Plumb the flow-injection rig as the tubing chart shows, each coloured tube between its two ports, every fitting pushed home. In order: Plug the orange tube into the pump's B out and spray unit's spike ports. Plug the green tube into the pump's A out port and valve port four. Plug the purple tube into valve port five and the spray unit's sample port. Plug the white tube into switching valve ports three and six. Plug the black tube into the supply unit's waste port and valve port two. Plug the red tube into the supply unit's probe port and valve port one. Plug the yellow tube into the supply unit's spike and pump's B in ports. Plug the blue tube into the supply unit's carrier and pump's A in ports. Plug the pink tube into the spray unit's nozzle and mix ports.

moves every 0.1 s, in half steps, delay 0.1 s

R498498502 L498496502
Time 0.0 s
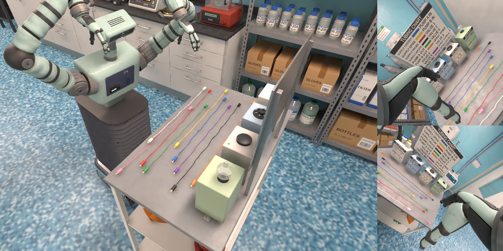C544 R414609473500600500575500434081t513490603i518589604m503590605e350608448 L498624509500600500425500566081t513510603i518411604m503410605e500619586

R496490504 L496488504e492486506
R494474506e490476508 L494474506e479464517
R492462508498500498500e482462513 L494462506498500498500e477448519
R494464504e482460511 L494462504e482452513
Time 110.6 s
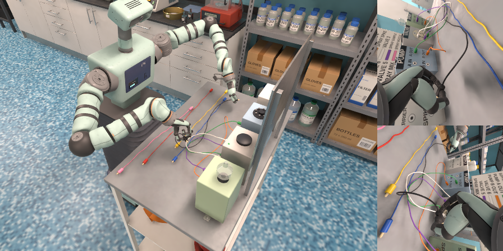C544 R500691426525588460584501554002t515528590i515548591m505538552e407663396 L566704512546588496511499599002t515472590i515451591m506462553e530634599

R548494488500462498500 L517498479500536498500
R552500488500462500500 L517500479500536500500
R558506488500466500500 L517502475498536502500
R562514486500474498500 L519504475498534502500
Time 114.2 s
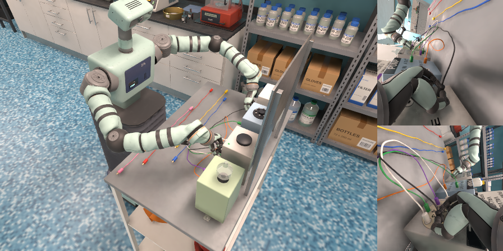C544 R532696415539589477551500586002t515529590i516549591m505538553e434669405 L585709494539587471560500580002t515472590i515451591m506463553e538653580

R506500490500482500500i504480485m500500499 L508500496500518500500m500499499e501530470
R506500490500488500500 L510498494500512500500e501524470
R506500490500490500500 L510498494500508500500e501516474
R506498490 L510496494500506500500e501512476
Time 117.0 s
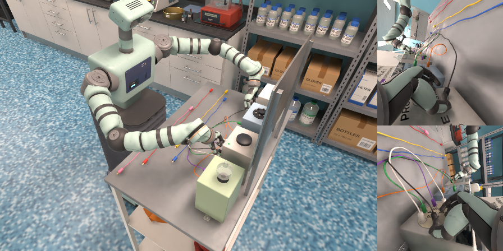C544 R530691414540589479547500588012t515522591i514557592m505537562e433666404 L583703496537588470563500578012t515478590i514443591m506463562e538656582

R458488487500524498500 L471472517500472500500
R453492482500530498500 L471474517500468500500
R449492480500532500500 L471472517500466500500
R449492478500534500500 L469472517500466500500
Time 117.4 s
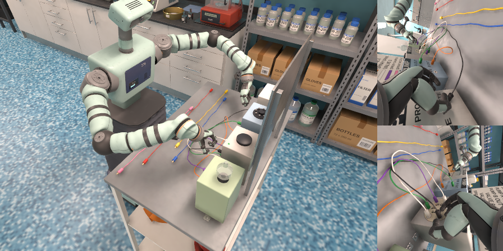C544 R522689411536589471563500578013t514522591i514557592m505537562e424665400 L578698499543588479545500589012t515478590i514443591m506463562e536650590

R449490480500534500500 L469472517500466500500
R449490480498534500500 L471474517500464500500
R449492480498532500500 L471474517500464500500e490462514
R449492480500532502500 L471474517500466500500
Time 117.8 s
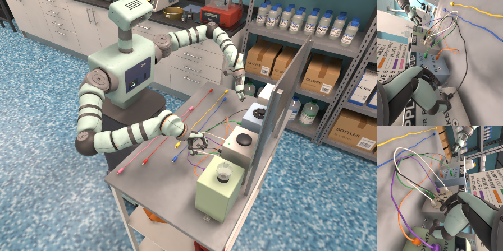C544 R510688406528588461581500559013t514522591i514557592m505537562e411662396 L572692503547588491519499598012t515478590i514443591m506463562e533641597

R451490478500534502500 L471474517500466500500
R457490483498530500500 L473476517500466500500
R462492485498526500500 L477478515500470500500
R470494489500518500500 L484480511500478500500
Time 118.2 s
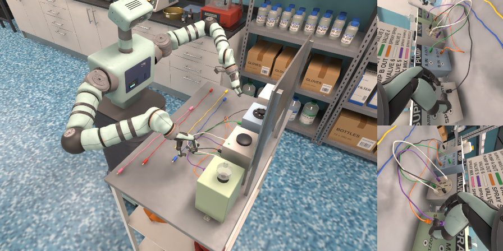C544 R499686401517588455593501536013t514522591i514557592m505537562e400657394 L566687508548587505491500600012t515478590i514443591m506463562e530635600

R480496493500512500500 L490486508500486500500
R490496498 L494492504500492498500
hold
hold
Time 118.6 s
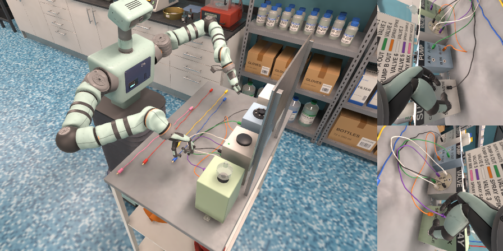C544 R496686400514588454595500530013t514522591i514557592m505537562e398656394 L564685509549587508484500599012t515478590i514443591m506463562e530634600

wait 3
L498498502
hold
L498498502
hold
hold
B497503500
B490512500
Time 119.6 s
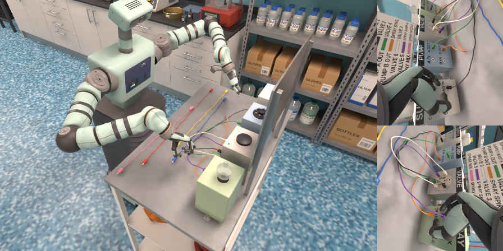C544 R496686400514588454595501531013t514522591i514557592m505537562e398656395 L564686509548587508484500599012t515478590i514443591m506463562e530634601

L496496506500500502500 B480522500
B471531500
R495488518 B466537500
B465538500
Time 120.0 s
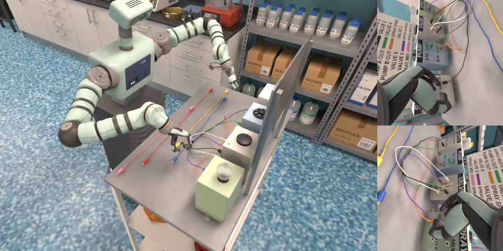C544 R494686414514588454595501531013t514522591i514557592m505537562e395655412 L562686523548588508484499599012t515478590i514443591m506463562e527634619

B468534500
B476526500
B486515500
hold
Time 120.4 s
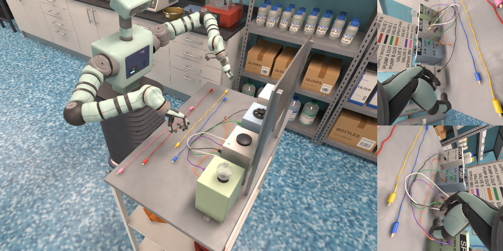C544 R491685434514587454595501531013t514522591i514557592m505537562e392656428 L559685543548588508484500599012t515478590i514443591m506463562e525634633

hold
hold
hold
hold
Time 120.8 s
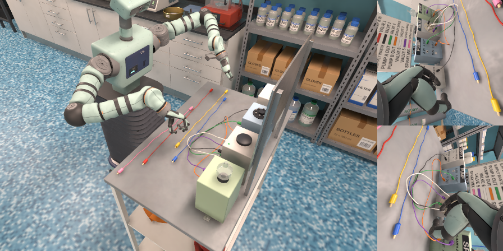C544 R491687432514588455595501531013t514522591i514557592m505537562e392656428 L559686541547588509484499599012t515478590i514443591m506463562e525634633

hold
hold
hold
hold
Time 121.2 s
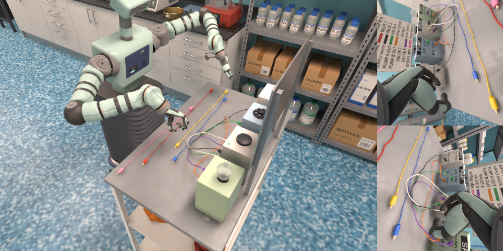C544 R491686434514588454595501531013t514522591i514557592m505537562e392656428 L559686543548588508484500599012t515478590i514443591m506463562e525634634

hold
R488500500500504500500 L492500506500494500500
R478504497500510500500 L486506512500488500500
R466510493498518500500 L475514515500480500500
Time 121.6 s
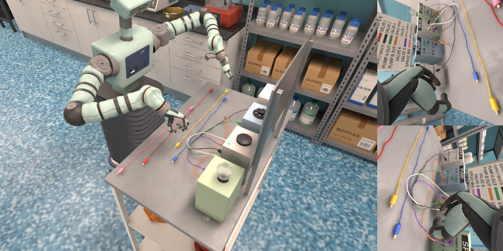C544 R489687433513588454596501528013t514522591i514557592m505537562e390655428 L558686543547588510481499598012t515478590i514443591m506463562e524634634

R456518487498524500500 L469520519500472498500
R446524484500528500500 L465524523500468498500
R439526482500532500500 L463524525500466500500
R437526480498536500500 L461524525502464500500
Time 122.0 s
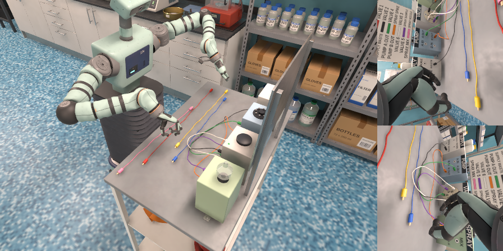C544 R480691430506587452599501513013t514522591i514557592m505537562e384654428 L552691547545587518463500593012t515478590i514443591m506463562e525636633

R437526480498536500500 L461526525502462498500
R437526482500536500500 L463526525500462498500
R437528480500536502500 L463526525500464500500
R439532480498534502500 L465530523502464500500
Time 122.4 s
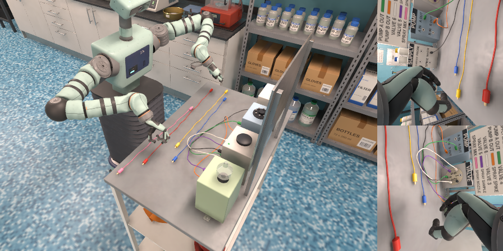C544 R466697425493587451599500485013t514522591i514557592m505537562e375651430 L544697553539587530439500579013t515478590i514443591m506463562e527638629

R445536480498534500500 L469534521502464500500
R461538483498530500500 L477540515502466500500
R474540487498526502500 L486544510502470498500
R486534490500518502500 L494536506502478500500
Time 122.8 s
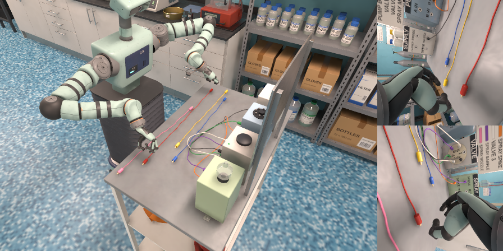C544 R453707420480587454591500458013t514522591i514557592m505537562e371653431 L537706558529587541418500558013t515478590i514443591m506463562e532643617

R494522494500512500500 L498524504500488500500
R496510500 L498512502500494500500
hold
hold
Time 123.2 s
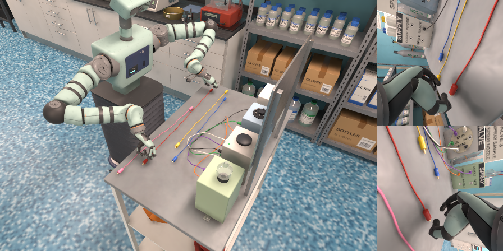C544 R452712419476587456587500451013t514522591i514557592m505537562e372656431 L536712558525586544414500550013t515478590i514443591m506463562e532645615

hold
R500510502t500501500 L500512502e500506492
R498522504500498500500t500503499i500497499 L500524504i500501500e502510494
R498526504t500501500i500499500 L500526504
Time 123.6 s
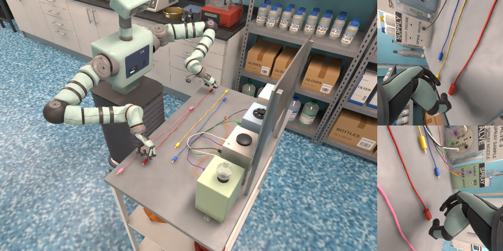C544 R452714419476587456588500452013t514522591i514557592m505537562e372657431 L536714558525586544414500550013t515478590i514443591m506463562e533646614

R498524504 L498524502
R498520504 L498522502t500499500
R498518502 L498518502
L498510502
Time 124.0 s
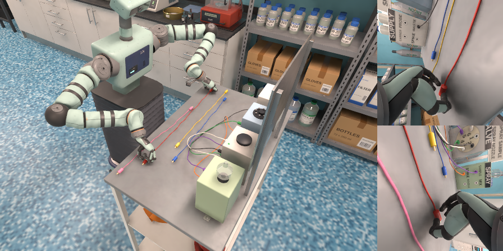C544 R452719419476587456588500452011t514523590i514556591m505537562e372660431 L536719558525586544414500550012t515478590i514444591m506463562e533649613

R500502502
R500502502
hold
Rt500501501i500498501 Lt500498501i500502501
Rt501504500i501496500 Lt500496501i500504501
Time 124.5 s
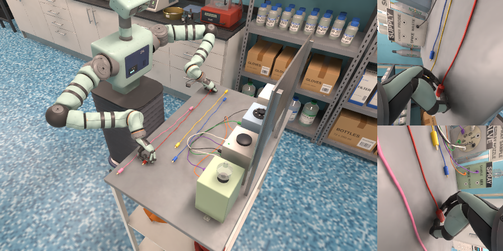C544 R452720419476587456588500452011t514523590i514556591m505537562e372661431 L536720558525586543414500550011t514477590i514443591m506463562e533650613

hold
Ri501495500 Lt501497500i501505500
Ri500496501 Lt501498500i501505500
Rt500502501i500496501
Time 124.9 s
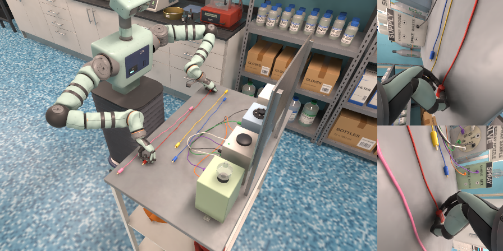C544 R452720419476587456588500452005t514527590i515552591m505537562e373661431 L536720558526586543414500550005t514473590i515447591m506463562e533650613

Ri500496501 Lt501498500i500504501
Rt500502501i500496501 Lt501502500i500500501
Rt500500499i500498499 Lt501499499i500503499
Rt501504497i501495497m500500498 Lt501494497i501507497m500500497
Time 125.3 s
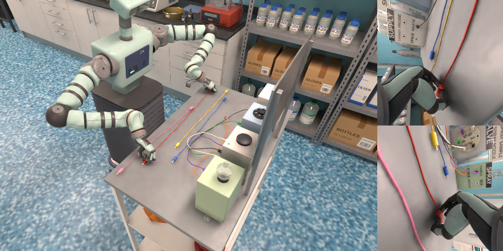C544 R452720420477587456588500452003t514527591i515550592m505537562e373661431 L536720558526586543414500550004t514473590i515449591m506463562e533650613

Rt502509495i502491495m500500497 Lt502490495i502509495
hold
Rt502510496i502490496m500500497 Lt502490496i502510496m500500497
Rm500500497
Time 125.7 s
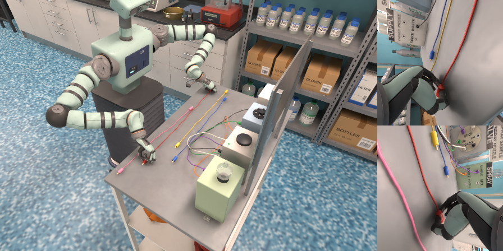C544 R452720419476587456588500452003t514528590i516550590m505537559e372661431 L536720558525586543414500550003t514472589i516450590m506463559e533650613

Lm500500497
Rt501510495m500500497 Lt501490495
Lm500500498
R498500502 L498500502
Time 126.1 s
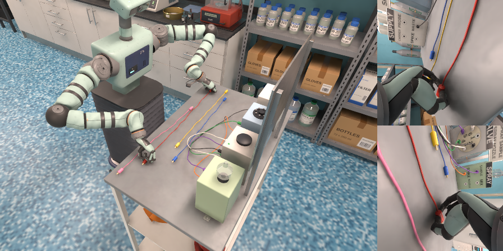C544 R452720419476587456588499452003t515528590i516549591m505537556e372661431 L536720558526586543414500550003t515472590i516451591m506463556e533650613

R500488506m500500498 L496488498i501510495m500500498
R502474508 L494472494
R508456512500496500500t502509496i501491495m500501498 L492452488500504500500t501491496i501509495m500500498
R512444514500492500500t502505498i500494497 L495442482500508500500t501495498i501505498m500499498
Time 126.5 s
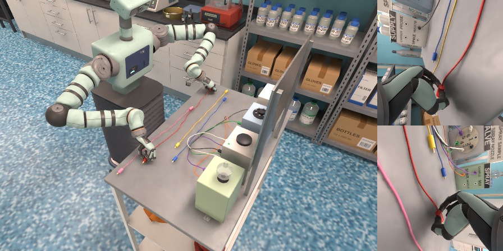C544 R453716420476587456588500453002t514528590i517549591m505537554e373660430 L536716557525586543414500551003t514472590i515451591m506463554e533648612

R520444513500486500500t501504499i499496498m500501499 L499446476500516500500t501496498i501504498
R528452509500480500500t501504498 L505454468500526500500
R534458507500474500500 L511462464500530502500
R538460505500468500500 L513464462500532502500
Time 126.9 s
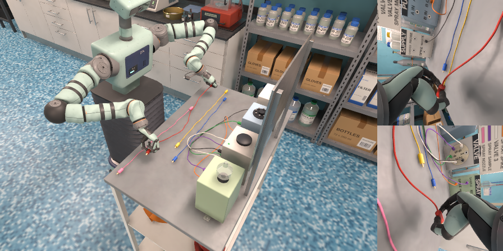C544 R458705423482587453593500464003t515528590i515549591m505538553e373655430 L537705550531586539423499563003t515472590i516451591m506462552e532642613

R538460505500466500500 L511462462498534500500t501495498i501505497
R536462505502468500500t501505498i501495498 L511462462498534500500t501493498i501507497
R536462505502468500500i501496498 L511462464498534500500t501492497i501508496
R538460505502468500500i501495497 L511462464498534502500t501491496
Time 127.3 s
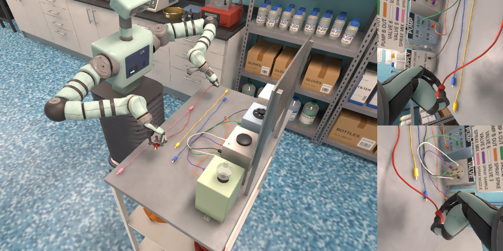C544 R468696423495587451600501492003t515528590i515549591m505538553e375651430 L540696540541587529444499583003t515472590i516451591m506462552e532640616

R538460505502468500500t501507497i501493497 L513462462500534502500t501490495i502510494
R536462505500468500500t501508496i501492496 L513464464500534500500t501490495
R532466503500472498500t501509496 L511468468498532500500t501489495i502511494
R526470503502478498500t501510495i502491495 L509470472498526502500
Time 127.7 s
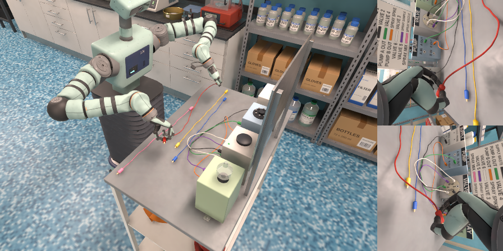C544 R476689424505587451599501513003t515528590i515549591m505538553e378651429 L543689532545587519464498593002t515472590i517451591m506462552e531638617

R520476505500484500500t501511495i502490494 L507476480498518502500
R512484504500488500500t501509496i502492495 L502486488498512500500
R506492502t500508497i501493496 L500492496t501491496i499510494
Rt500504498i501496498 L500496500500502500500t501494498i499506496
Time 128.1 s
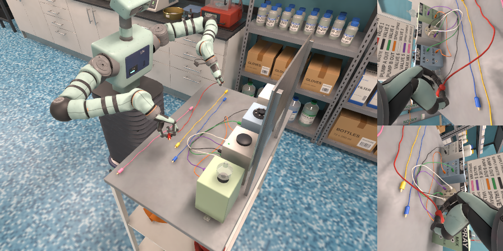C544 R480685424511588453597501525003t516528590i516549591m505538553e381651429 L545686527547588512476499597002t514472590i518451592m506462552e531638617

Lt501496498i500505497
hold
hold
hold
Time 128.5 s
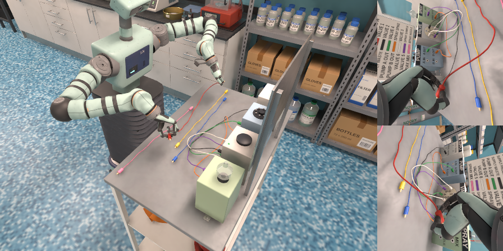C544 R481685424511588453597501525003t515528590i516549591m505538553e381651429 L545685527547588512477499597003t515472590i515451591m506462552e531638617

B507504500
B520511500
B533518500
R516502503 B540521500
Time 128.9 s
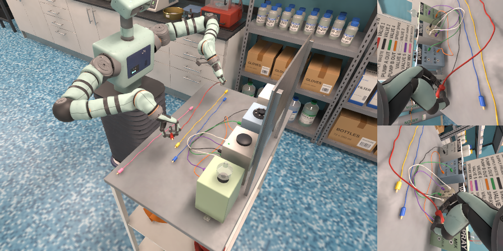C544 R485685424512588453597500525003t515528590i516549591m505538553e386651428 L549684527547587512477499597003t515472590i515451591m506462552e536638617

B540521500
B534518500
L484488503 B521512500
hold
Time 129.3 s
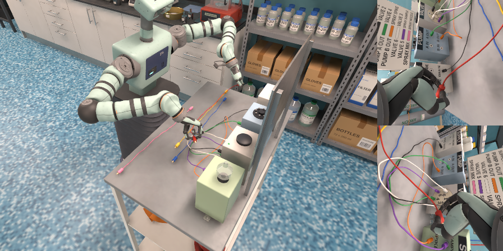C544 R508686422510588453597502525003t515528590i516549591m505538553e405651426 L572687525546588512477499597003t515472590i515451591m506462552e554638615

hold
hold
hold
hold
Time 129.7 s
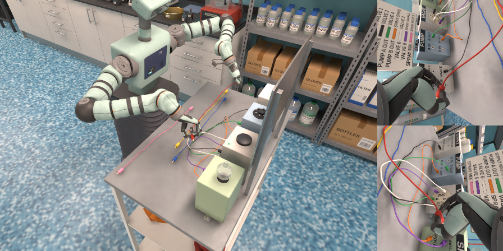C544 R505685422512588453597500525003t515528590i516549591m505538553e406651426 L569685525547587512477499597003t515472590i515451591m506462552e556637615

hold
hold
hold
hold
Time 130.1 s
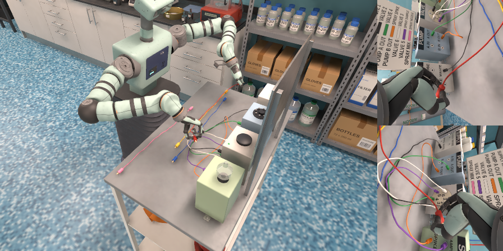C544 R506685422511588453597501525003t515528590i516549591m505538553e407651426 L570686525547588512477499597003t515472590i515451591m506462552e556637615

hold
Lt500495499i501506497
R504498502500498500500 L502500500500502500500
R504498504500494500500 L500498496500506500500
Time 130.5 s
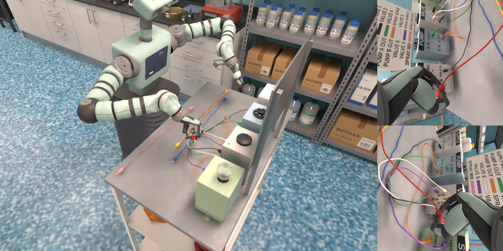C544 R506685422511588453597501525003t515528590i516549591m505538553e407651426 L570686525547588512477499597003t515472590i515451591m506462552e556638615

R508496506500488500500 L498498490500514500500
R514498508500482500500 L499502484498520500500
R518500511500476500500 L501504478498526500500
R524500511500472500500 L501504472500532502500
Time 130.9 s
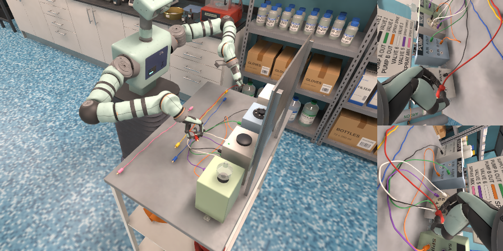C544 R510686424517588455592501538003t515528590i516549591m505538553e409653426 L570686521548588505492499600003t514472591i515451591m506462552e557639615

R526500511502470500500 L501504472500534502500i501506496
R526502513502468500500i501494497 L501504472500532502500t500493498i501507496
R524502511500468498500t500506498i501493496 L501504472498532502500t500492497i502508495
R524500511500468498500t500507497i502492495 L503504472498534500500t500491496i502509494
